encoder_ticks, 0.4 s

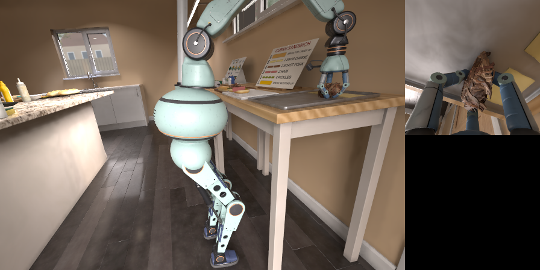R joints 22 35 100 4 39 -23, 465 -191 897, 0 0 -100, 100 -3 0, 11, tips 0 -13 144, 11 7 143, -11 7 143. Torso joints 289. Base. Camera -184 -825 1028, 16 93 -32, 98 -20 -9
2296,2442,3183,2098,2493,1783,11,0,-13,144,11,7,143,-11,7,143,289,0,0,2048

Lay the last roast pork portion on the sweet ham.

2296,2409,3185,2095,2524,1787,0,0,-10,143,10,6,142,-10,6,143,289,0,0,2048
